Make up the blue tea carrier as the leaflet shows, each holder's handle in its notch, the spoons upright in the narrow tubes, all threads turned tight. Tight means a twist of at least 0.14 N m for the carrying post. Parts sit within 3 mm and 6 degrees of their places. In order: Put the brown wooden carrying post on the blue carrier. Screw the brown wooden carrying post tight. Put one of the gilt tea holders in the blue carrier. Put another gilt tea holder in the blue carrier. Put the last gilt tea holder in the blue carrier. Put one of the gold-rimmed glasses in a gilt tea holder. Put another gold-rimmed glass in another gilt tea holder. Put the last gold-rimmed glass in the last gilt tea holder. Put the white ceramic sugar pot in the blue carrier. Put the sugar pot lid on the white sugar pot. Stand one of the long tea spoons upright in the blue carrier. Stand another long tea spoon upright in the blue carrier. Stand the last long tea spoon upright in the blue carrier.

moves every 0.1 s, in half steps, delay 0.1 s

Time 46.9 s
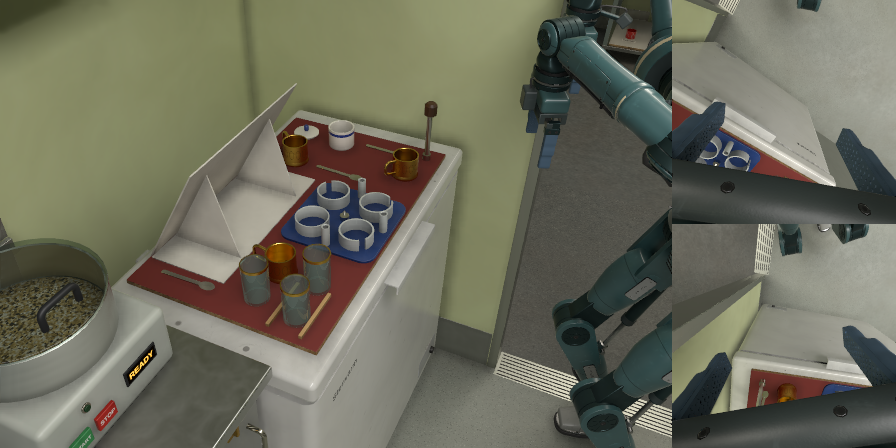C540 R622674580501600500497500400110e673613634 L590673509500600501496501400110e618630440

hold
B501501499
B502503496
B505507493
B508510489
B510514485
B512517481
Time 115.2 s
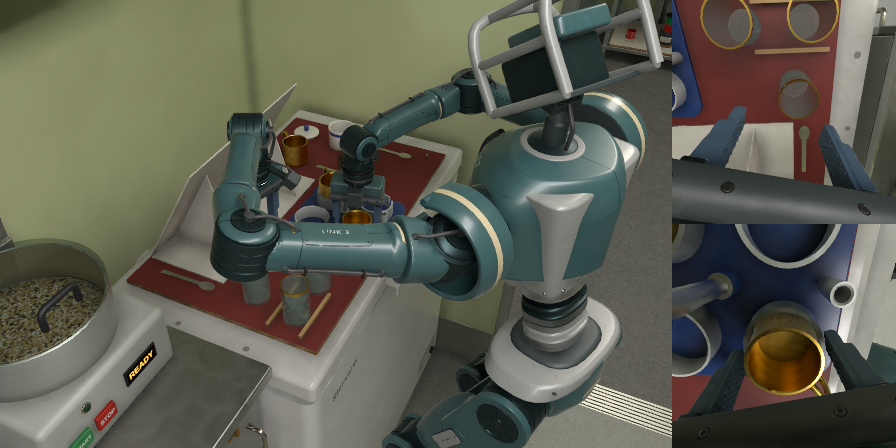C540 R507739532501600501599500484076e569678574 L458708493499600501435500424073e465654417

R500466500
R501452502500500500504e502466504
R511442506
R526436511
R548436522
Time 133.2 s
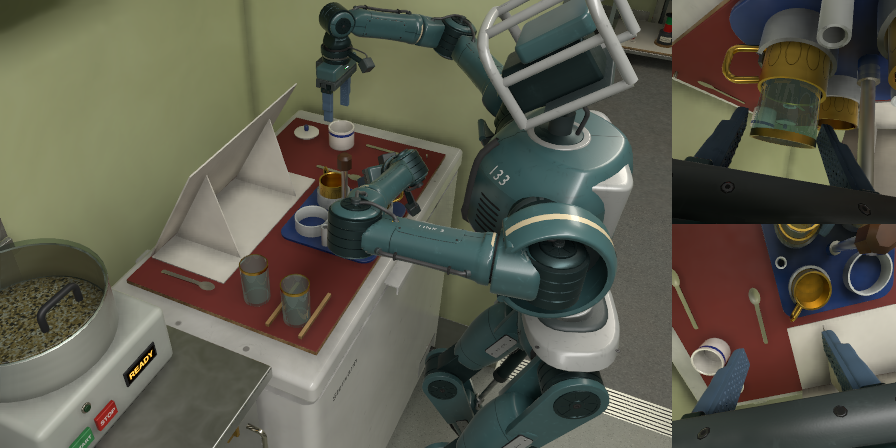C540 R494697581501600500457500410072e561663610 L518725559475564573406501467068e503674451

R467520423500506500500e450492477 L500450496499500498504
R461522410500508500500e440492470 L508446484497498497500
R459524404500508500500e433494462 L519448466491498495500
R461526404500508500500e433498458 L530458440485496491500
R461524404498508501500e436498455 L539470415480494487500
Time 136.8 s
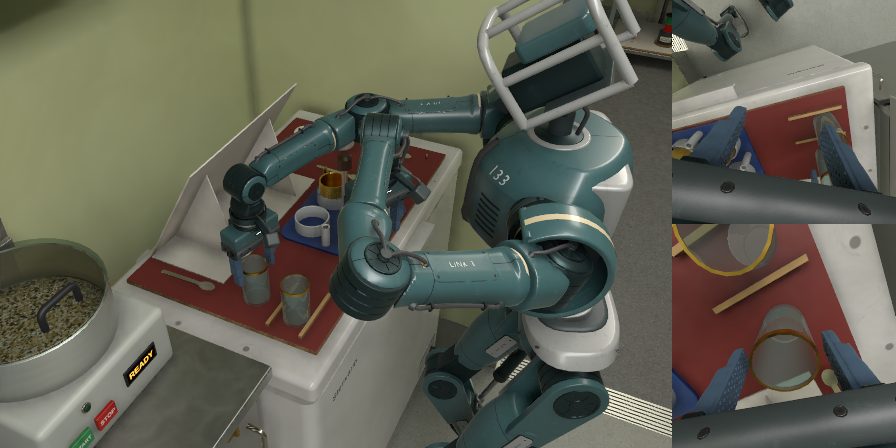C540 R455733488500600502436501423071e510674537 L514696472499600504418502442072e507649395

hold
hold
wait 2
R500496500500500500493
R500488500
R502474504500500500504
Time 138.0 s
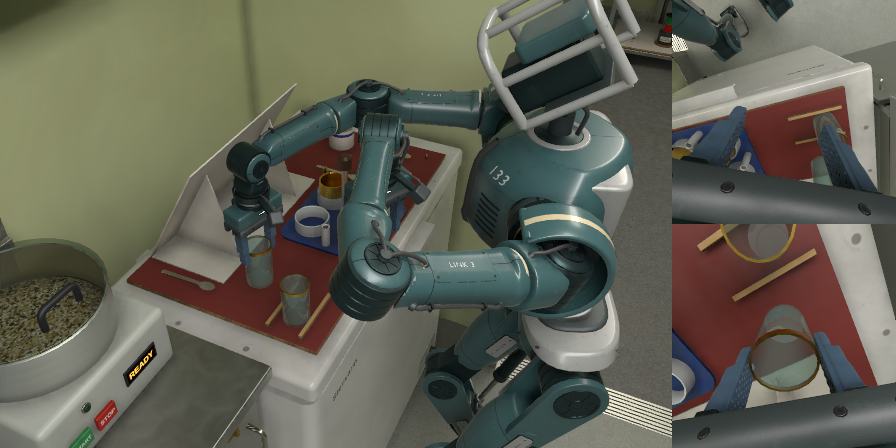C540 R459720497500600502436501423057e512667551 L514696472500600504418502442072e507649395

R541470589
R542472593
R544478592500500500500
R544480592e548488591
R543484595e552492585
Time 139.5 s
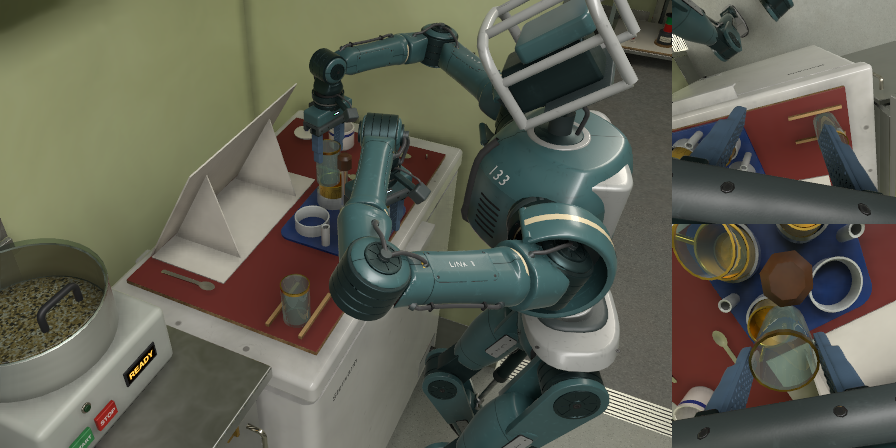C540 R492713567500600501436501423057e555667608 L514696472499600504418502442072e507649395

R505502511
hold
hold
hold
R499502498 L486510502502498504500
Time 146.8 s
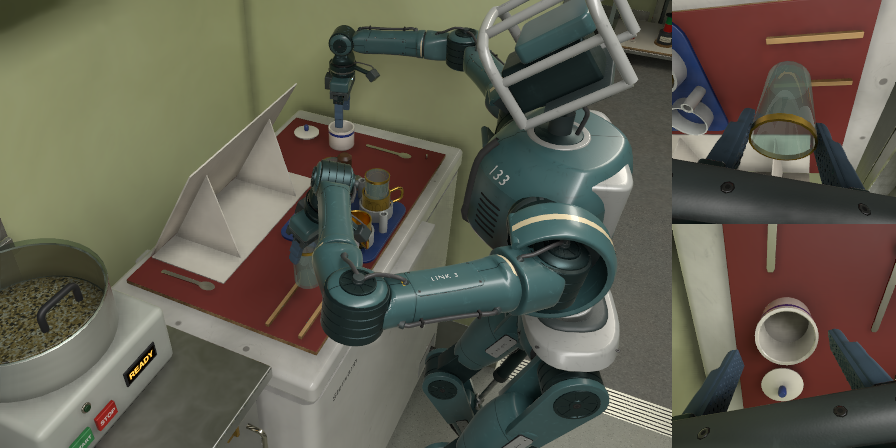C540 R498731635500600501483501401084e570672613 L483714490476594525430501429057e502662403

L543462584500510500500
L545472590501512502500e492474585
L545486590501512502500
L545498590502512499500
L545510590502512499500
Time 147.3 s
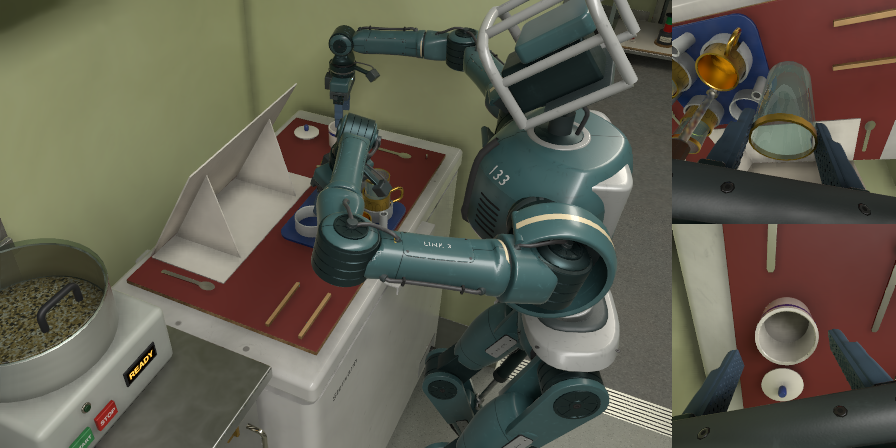C540 R498730635500600501483501401084e570672613 L497707515479594527422501437057e500657426

L544522586500510500500
L539528575501510502500
L530526557
L518518534502504499500
L509508516
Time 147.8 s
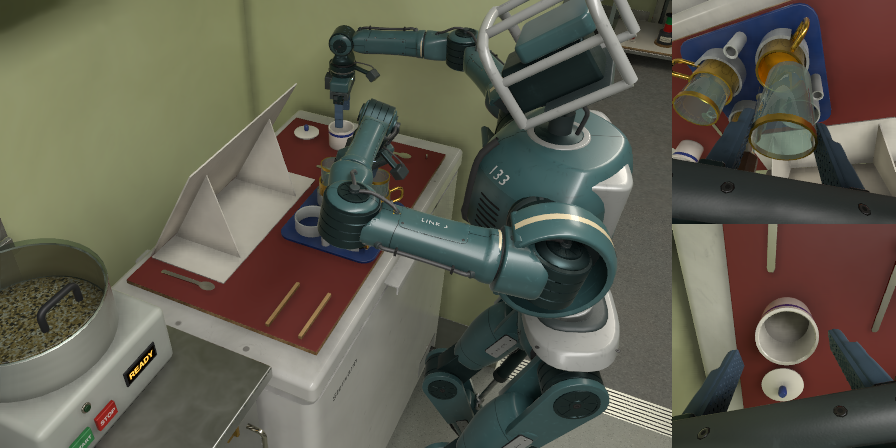C540 R498731635500600501483501401084e570672613 L506713533481594529418501443057e502660443

L502500504500502500500
L500498500
hold
L502500499
L504504498
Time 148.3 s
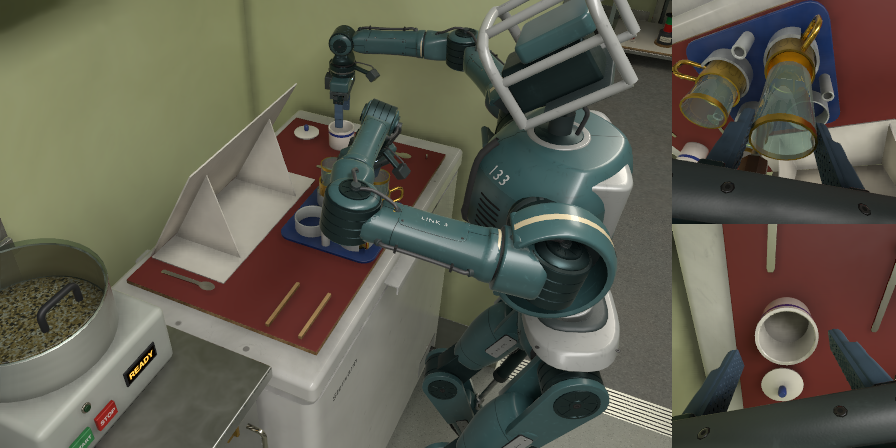C540 R498731635500600501483501401084e570672613 L506714533481594529417501444057e502660444

L503508497
L501510497
L501510497
L500520500
R500502500 L500530500
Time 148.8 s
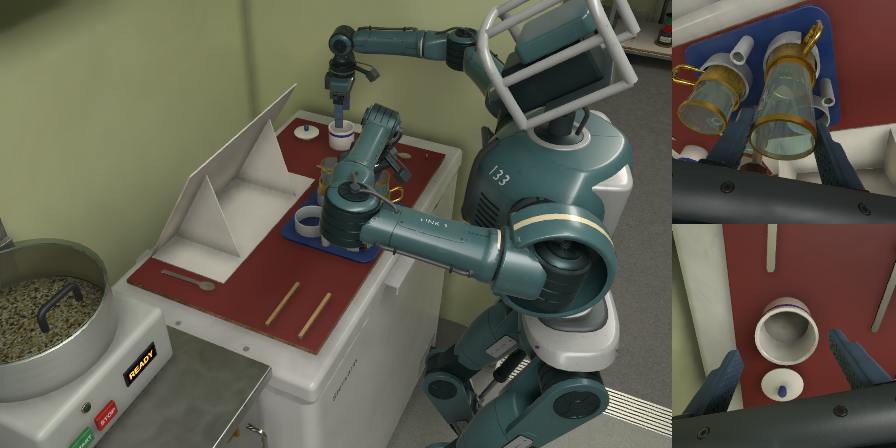C540 R498730635500600501483501401084e570672613 L507717533481594529417501444057e501662443

R500506500 L500534500
R500514500 L502534499
R499526498 L500534500
R497536499499500498500 L500532500
R497540499 L500524500
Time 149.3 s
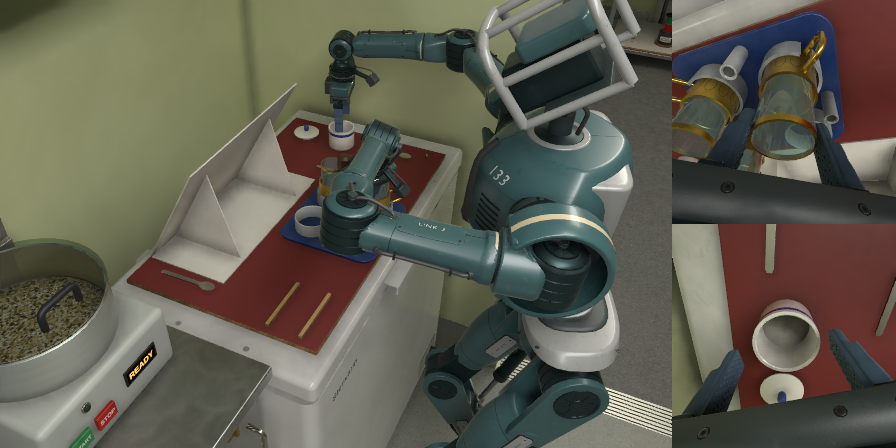C540 R497736635501600500483501401084e569673613 L507726533481594529417501444057e501666444

R499538498 L500512500
R499528498 L500504500
R500518500
R500510500
hold
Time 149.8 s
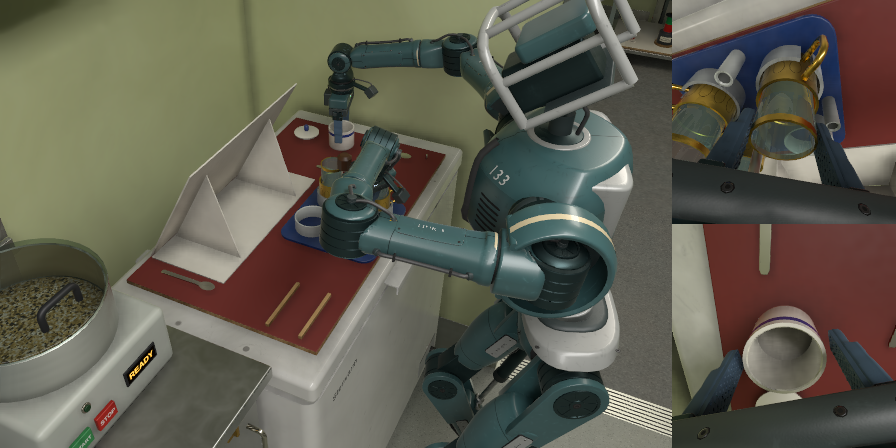C540 R497743635501600500483500401084e568675612 L506728533481594529417501444057e501667444

hold
R500498500500500500480 L500502500498500501512
hold
hold
hold
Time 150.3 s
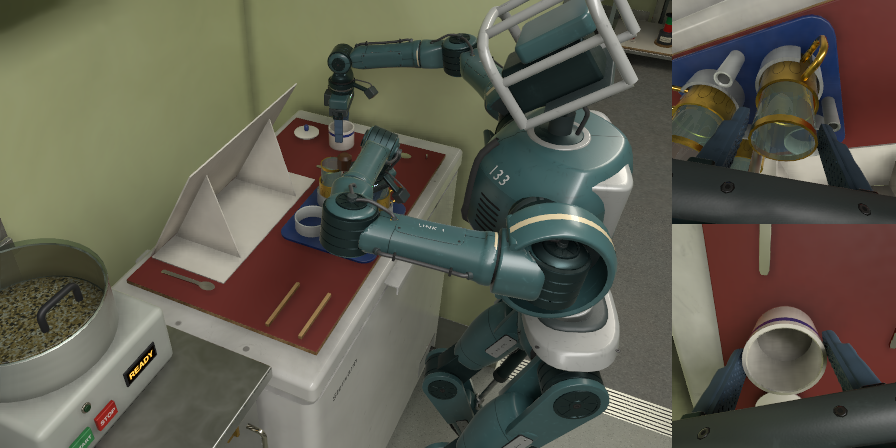C540 R497742635501600500483500401069e568675612 L506728533481594528417500444069e501667444

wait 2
L500498500
R500492500 L500492500
R499482498 L500482500
R497462493 L502466499
R496444484 L501452497
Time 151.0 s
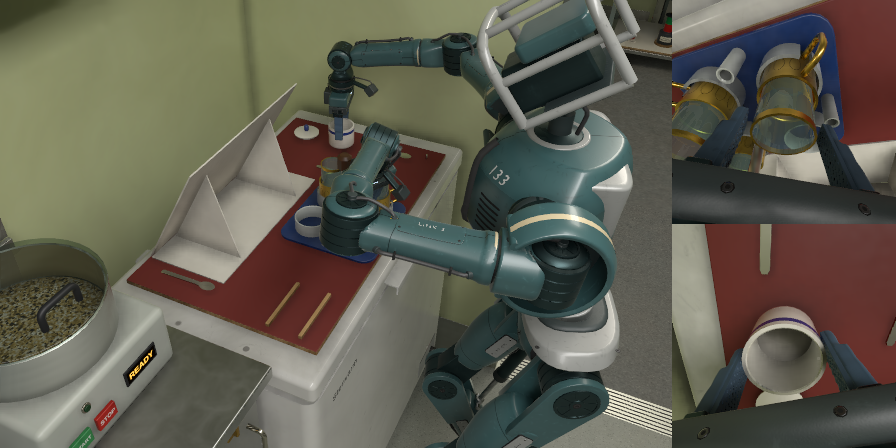C540 R497737634501600500483500401069e568674613 L507723533481594529417500444069e501665444

R493434462 L494448485502498499500
R490434439 L485454469503494501500
R485438420497500499500e500480500 L474472441502490504500e497486477
R484442412e492480497 L466490417502488504500e490490422
R481446406e485484495 L460500402504486505500
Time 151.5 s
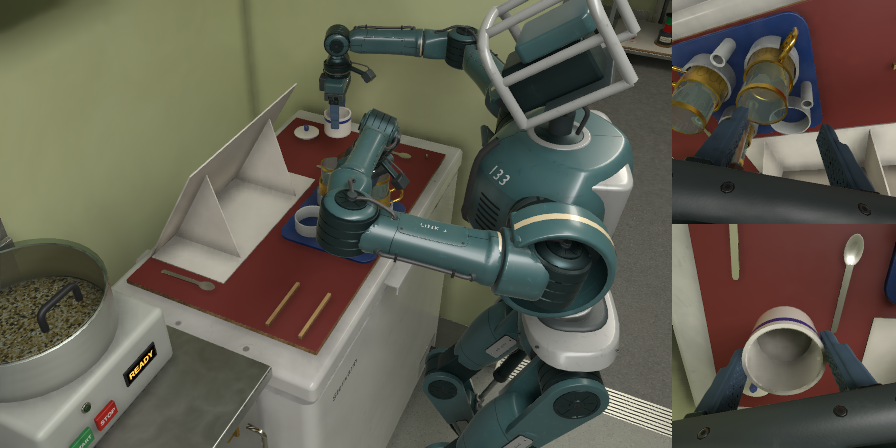C540 R494722618501600500483500401069e569670613 L502715522477593528421499438069e499660432

R483450405e483488494 L459504398504486505460
R482456404e477486492 L459506398502486506460
R482462402 L459506398500484506463
R481470400 L460506397500484504500
R482476397498500501500 L459506398502484504500
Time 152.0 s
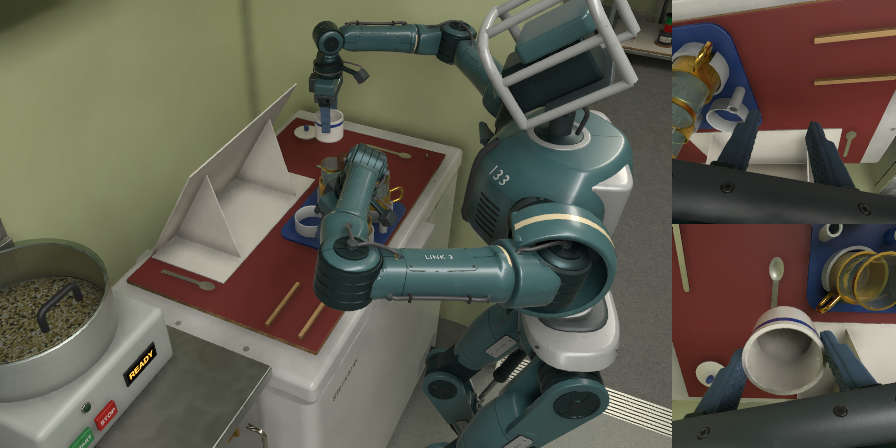C540 R489711592501600500483501401069e561666610 L490716494468591527431497428037e501660405

R481482395 L459506398502484506500
R481488395 L459506398500484506500
R481496395e445488471 L460506397500484506500
R481504395e446488468 L460506397500486504500
R483510395e444494464 L458504396502486504500
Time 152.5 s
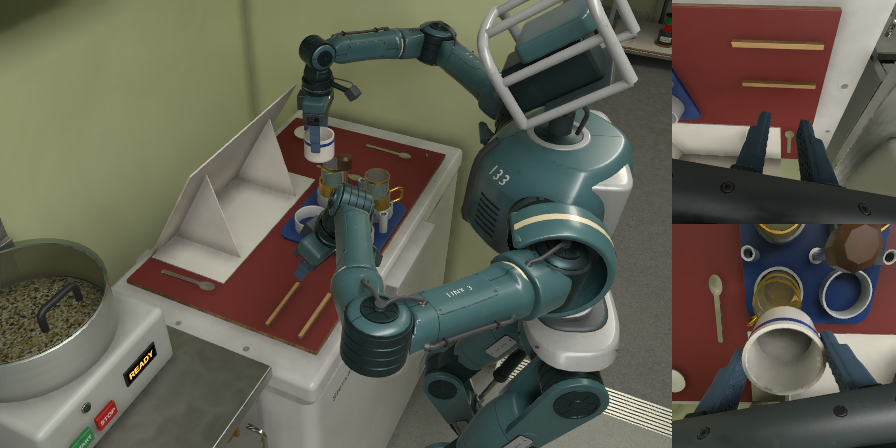C540 R484709564501600500483501401069e548664603 L479717467460589523442495419027e512663380

R483518399e443502461 L459504398502484506500
R485528411e450504462 L459506398500484506500
R488538427497500499500 L460506397500484506500
R493548455 L460504395502484506500
R497556482 L460504397502484506500
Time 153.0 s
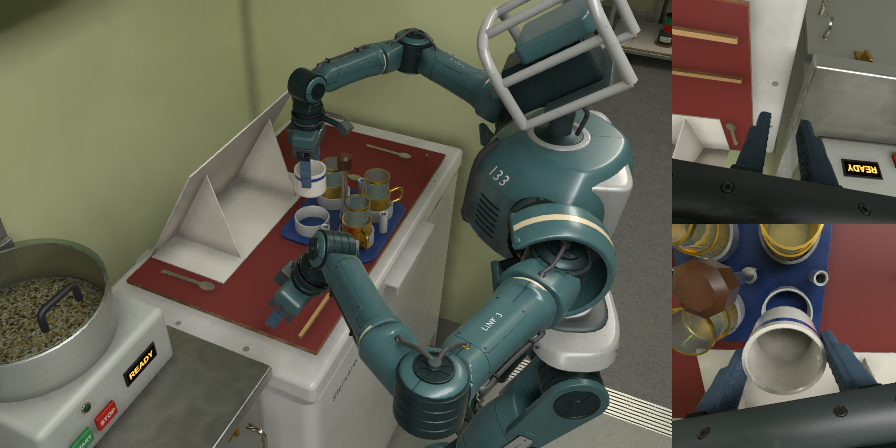C540 R481717543502600500483500401069e536666594 L468719439453586519454495411027e528667362

R498560496 L460506402500484504500e550504464
R500558500 L463504409500486504500
R500544500 L472502431502490504500
R500526500 L484502455501494502500
R500510500 L492502480
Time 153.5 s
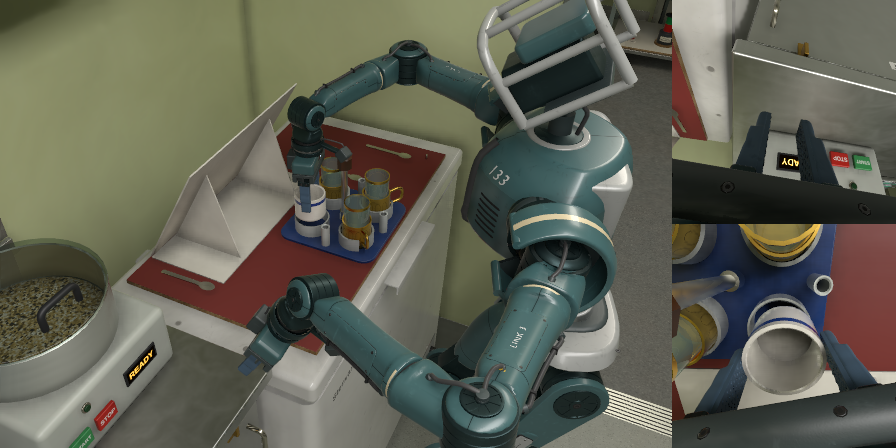C540 R481731543501600500483500401069e535672594 L459720418448584515464494407027e539669355

R501504502
hold
hold
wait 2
R503500503503500501500
R505504507505500502500
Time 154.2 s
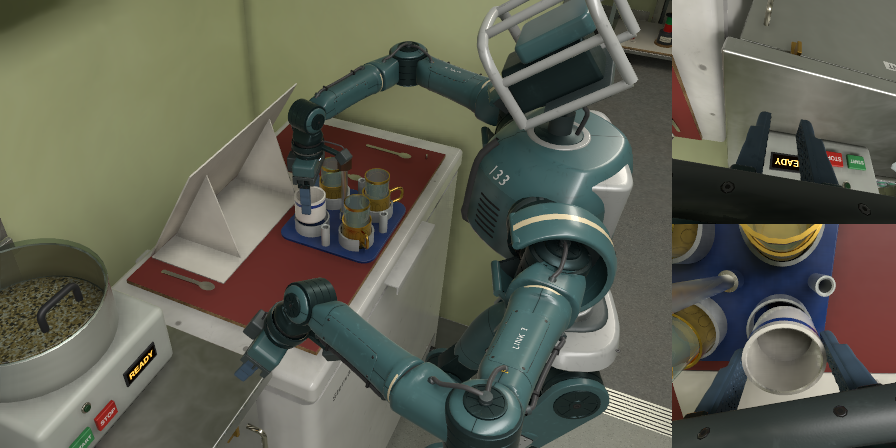C540 R481731543501600500483500401069e535672595 L459720418448584514464494407027e539669355

R504508505
R503510501
R500518500
R500526500
R500530500
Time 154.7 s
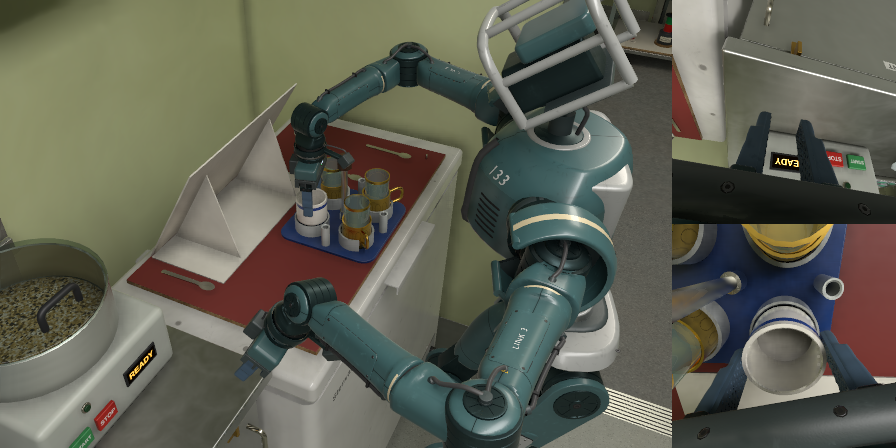C540 R481735544501600502483502402069e536674595 L459720418448584514464494407027e539669355

R500528500
R500520500
R500512500e497498497
hold
R500502500500500500511
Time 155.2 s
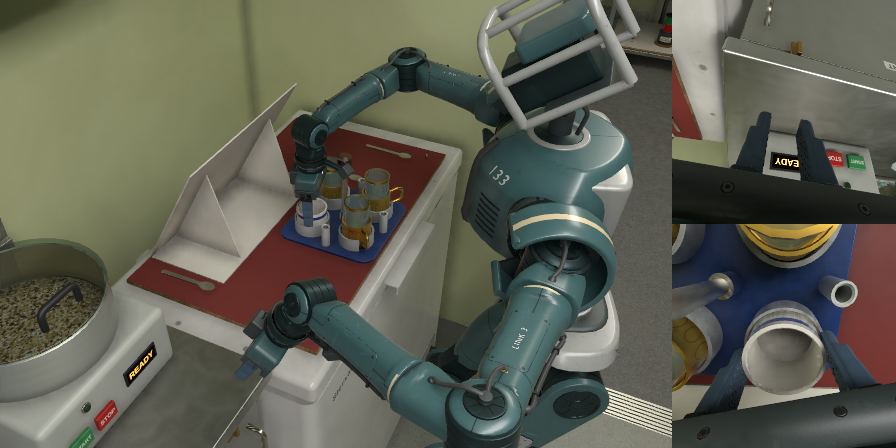C540 R481740544501600502483502402069e535675594 L459720418448584514464494407027e539669355

R500500500
hold
hold
R500498500
R500492500
R500482500
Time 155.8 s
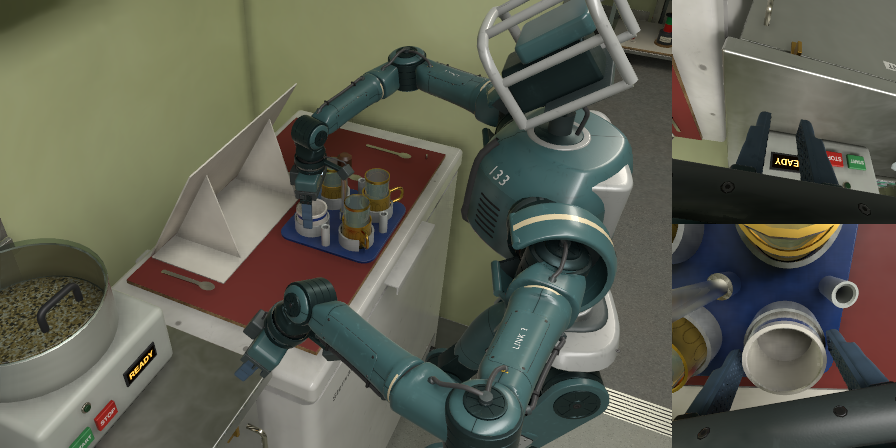C540 R481740544501600502483502402080e535675594 L459720418448584514464494407027e539669355

R500466500
R500450500
R500434500
R500426500500498500500
R500422504501496502500
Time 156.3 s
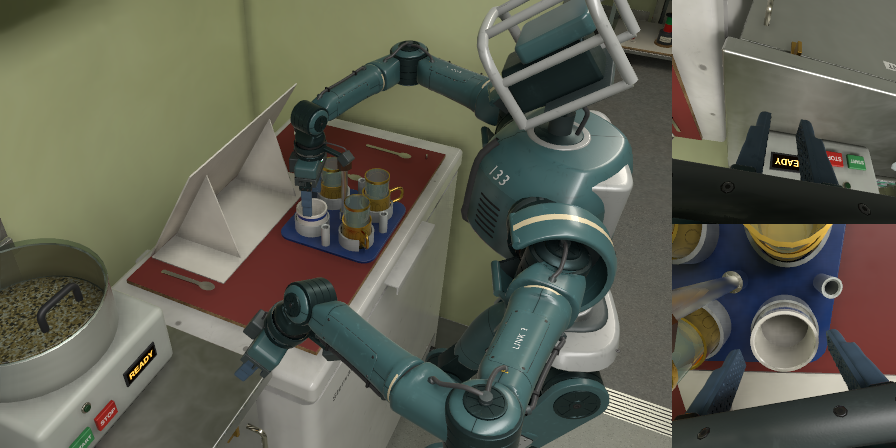C540 R481727544500600502483502401080e536669595 L459720418448584514464494407027e539669355

R497420514503490501500e509464505
R497422536504476505500e521466515
R497426557506460509460e534472525
R498436574509450511460e543478530
R497442583512444513460
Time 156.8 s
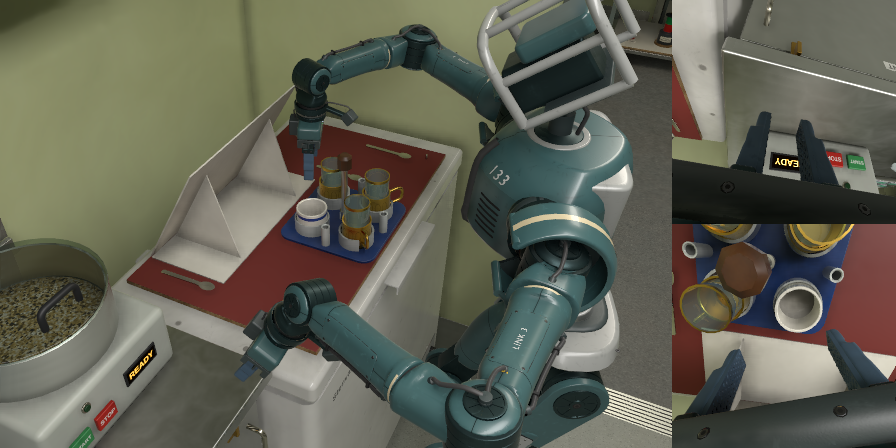C540 R481707553495600504505505400076e543661600 L459720418448584514464494407027e539669355

R495452584515442511460
R495462584519440510500
R498472585522442506500
R498480585523442504500
R497490583525444503500
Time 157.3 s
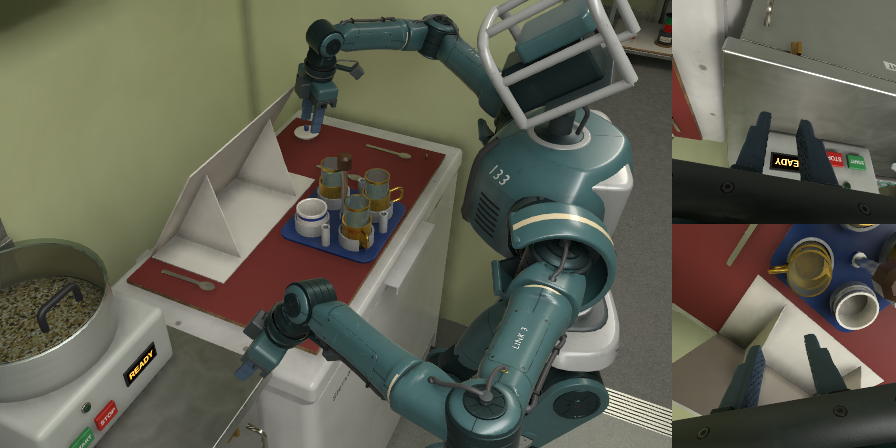C540 R480696575482598513554521419032e554661607 L459720418448584514464494407027e539669355

R497498583526444500500
R499508582529444497500
R499516582531446496500e534508514
R498526581532446494500e533506512
R500530580532448489500
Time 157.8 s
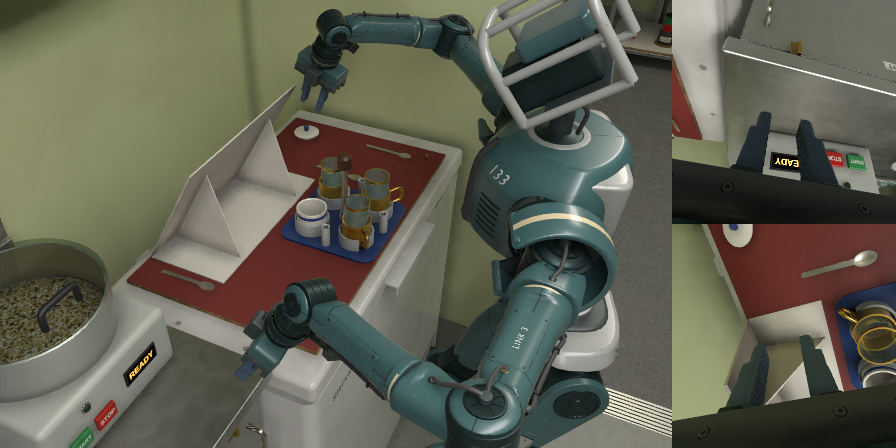C540 R480698598474593525586534462032e564663611 L459720418448584514464494407027e539669355

R500538580533448486500
R500548580533450485500
R502556579534452482500
R501562577535452479500
R500568575534454478500
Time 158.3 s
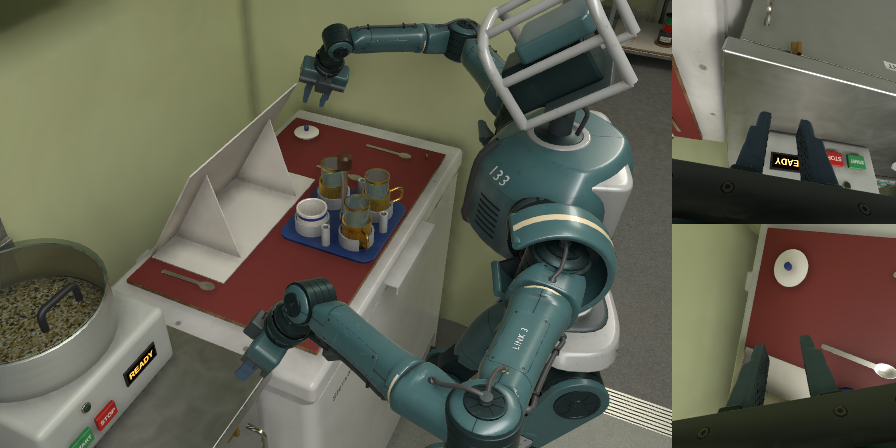C540 R480710619472588540596524515032e569668613 L459720418448584514464494407027e539669355

R500572575531458476500
R493570574525466481500
R485564569518476486500
R478558563510486494500e475510491
R472550554504496498500e468506491
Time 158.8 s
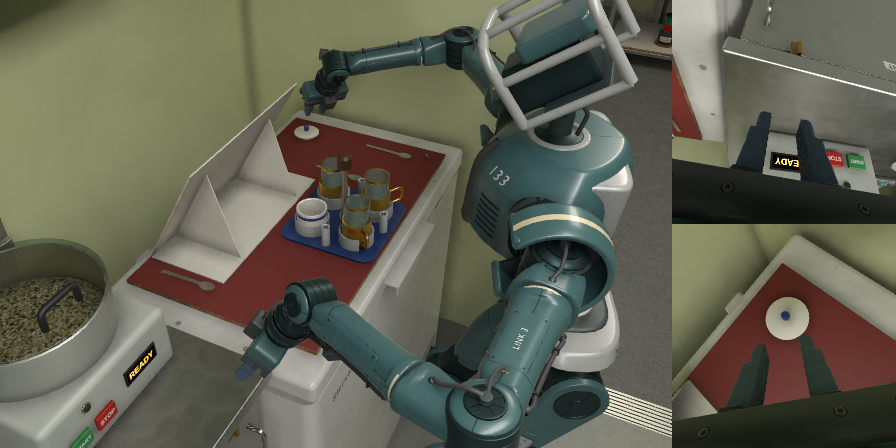C540 R478728638473582550588500547032e566672612 L459720418448584514464494407027e539669355

R478536541
R485522526 L500500500
R493510509
R498502501
hold
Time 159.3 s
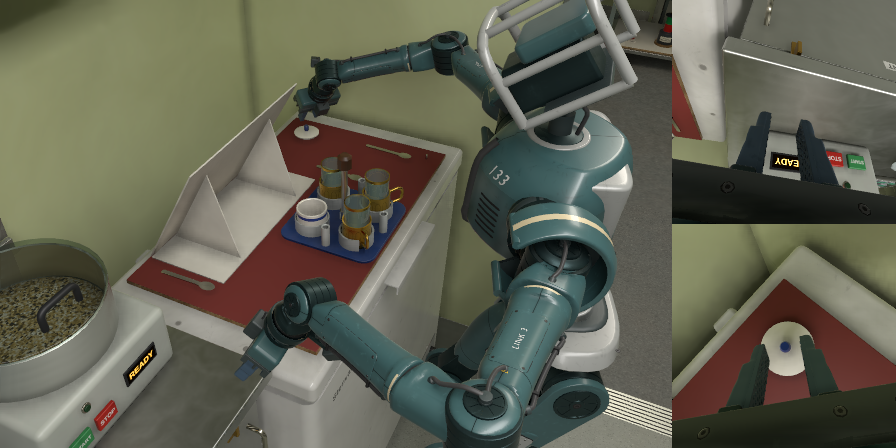C540 R474736646473582551588500548032e561673611 L459720418448584514464494407027e539669355

hold
R497508503
R496518506
R492534507
R491542510500502500500
R491536510
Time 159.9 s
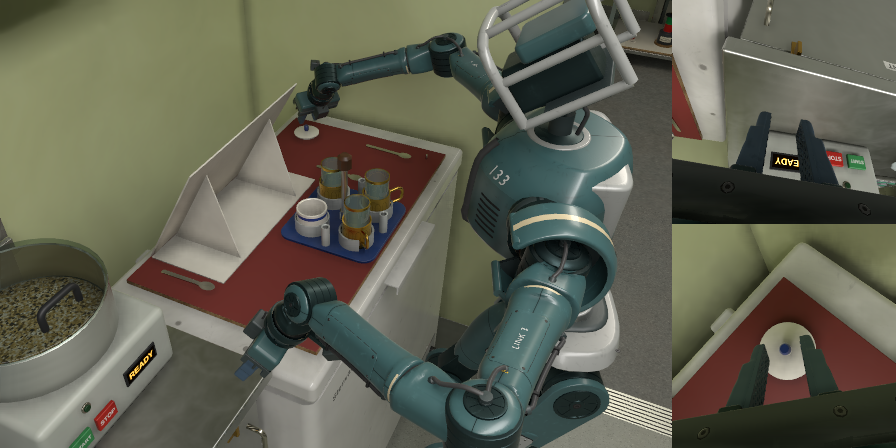C540 R472741648473582551588500547032e558675609 L459720418448584514464494407027e539669355

R494524507
hold
R500504500
R500500500
R500500500502500499477
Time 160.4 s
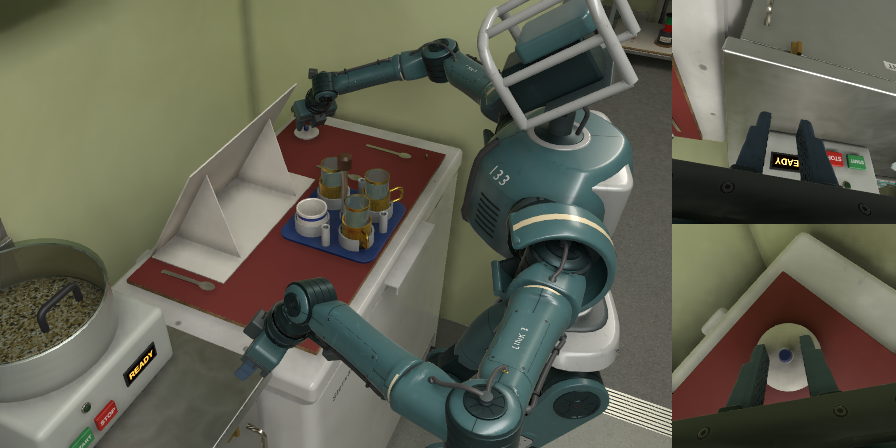C540 R471745649473582551589500547032e557677608 L459720418448584514464494407027e539669355

hold
hold
hold
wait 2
R500496500
R500488500
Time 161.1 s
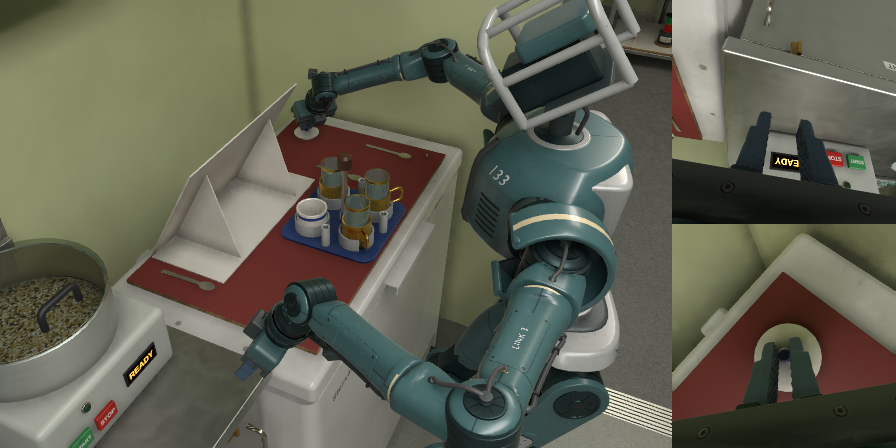C540 R471745649474581552589499546012e557677608 L459720418448584514464494407027e539669355

R505474491
R511458478
R518448465
R525446451
R532446442
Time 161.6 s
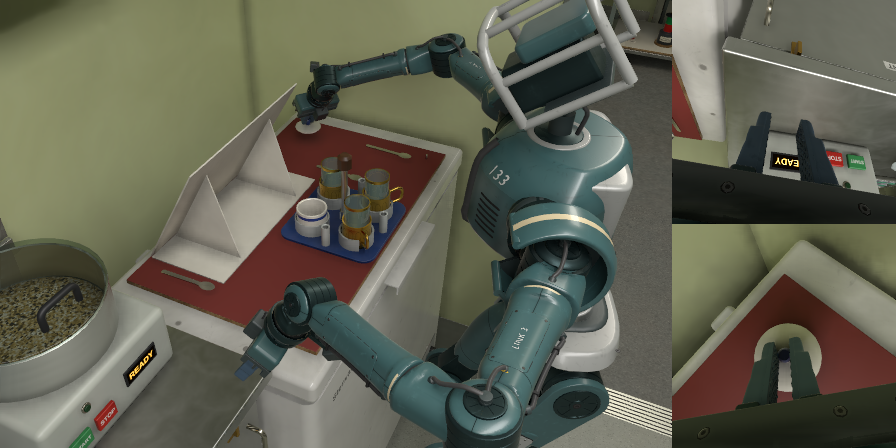C540 R474736643473581552589499547012e564673611 L459720418448584514464494407027e539669355

R533446437
R531446438497502499500
R531448438
R529448434e519486503
R523448428500504500500e504482500
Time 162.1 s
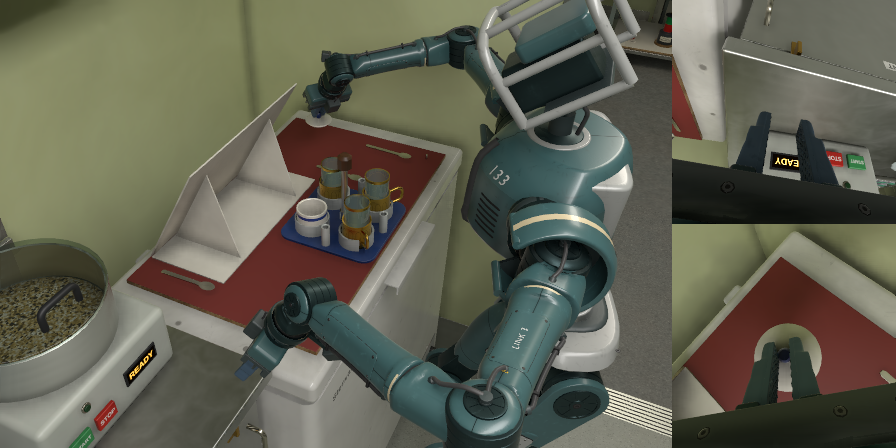C540 R483721627474582551589500546012e572670613 L459720418448584514464494407027e539669355

R513450419500508500500
R501454407499510498500
R495460398499514498500
R493468393497516499500
R490476390498516501500e424474466
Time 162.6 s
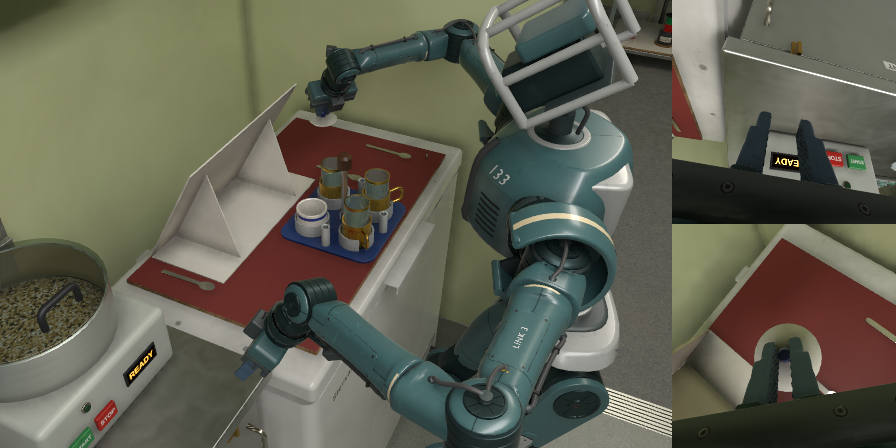C540 R485709603479582554593499538012e561665610 L459720418448584514464494407027e539669355

R489488388500516500500
R491500387499516498500
R493512388497516499500e420484446
R492524391497516499500e422470437
R493532393500514500500e424462425
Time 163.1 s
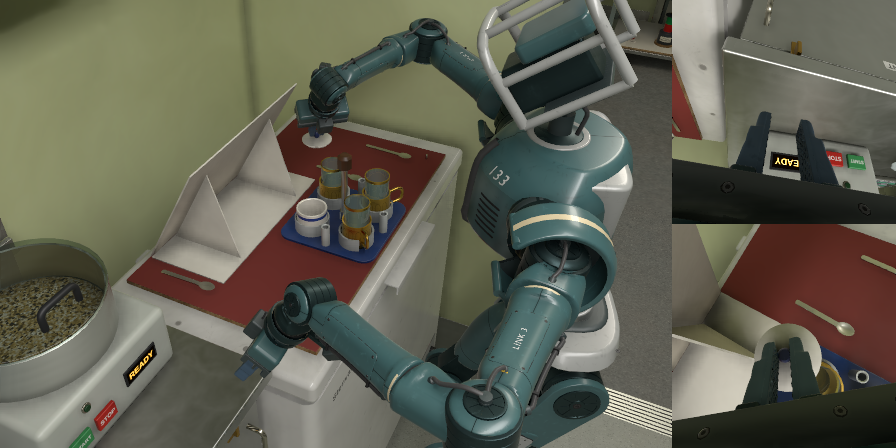C540 R483709571488582556597499522012e539659596 L459720418448584514464494407027e539669355

R491542393500514500500e429458416
R494550399498516501500e435474414
R495554413497514499500
R495558435497510499500
R497552460498506501500
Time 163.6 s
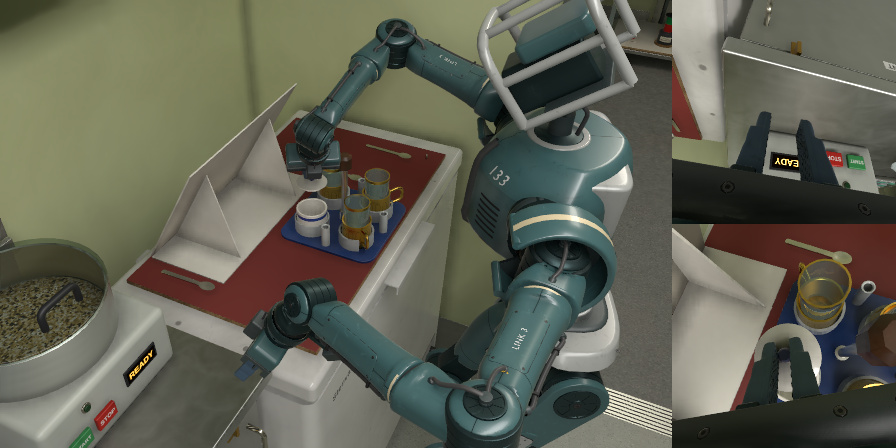C540 R481720548495582558599499511012e523656576 L459720418448584514464494407027e539669355

R498536484
R499518498500500500500
R501506502
hold
R500500500
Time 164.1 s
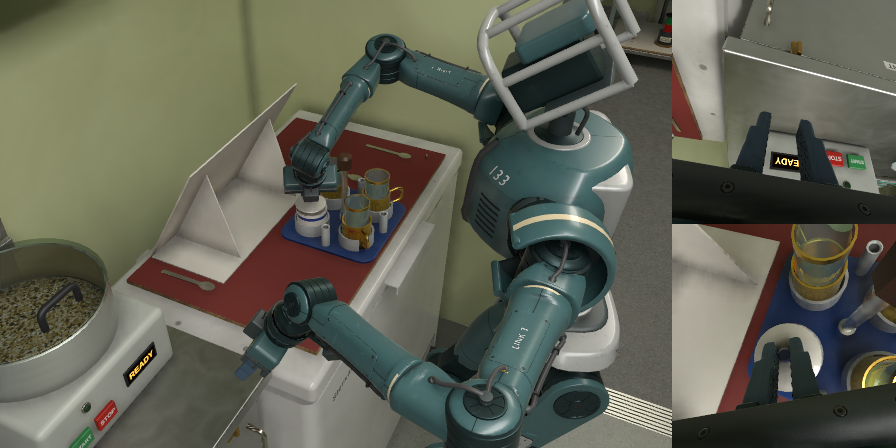C540 R480727545495582557600499509012e521659574 L459720418448584514464494407027e539669355

hold
R499500503
R502502506502500499500
R503504507504500498500
R502506504
R500508500
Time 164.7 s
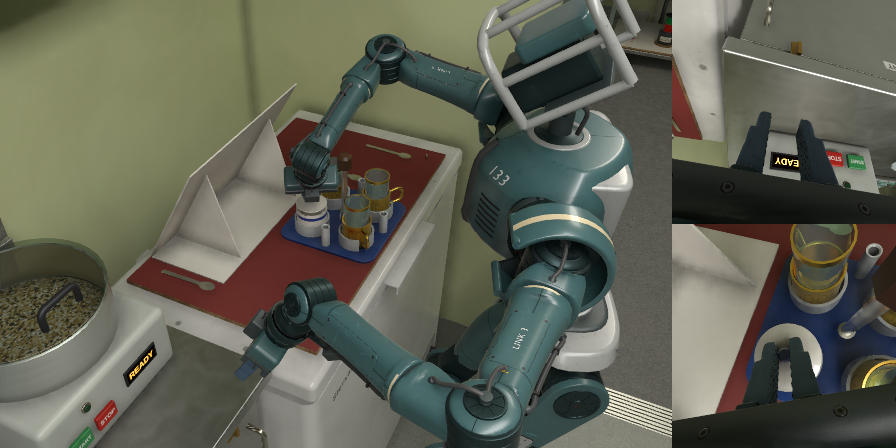C540 R481728546496581559600499509012e521660574 L459720418448584514464494407027e539669355

R500510500
R500510500
R500508500
R500506500
hold
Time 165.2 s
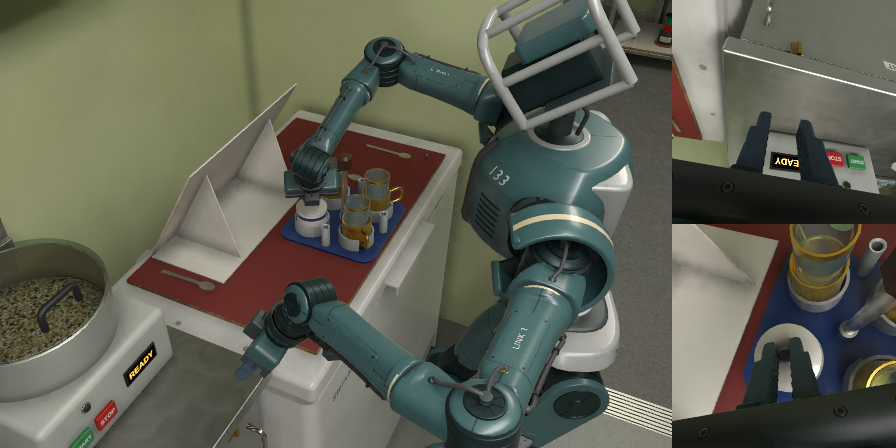C540 R481730546496581559600499509012e520661574 L459720418448584514464494407027e539669355

R500500500500500500513
hold
hold
hold
R500496500
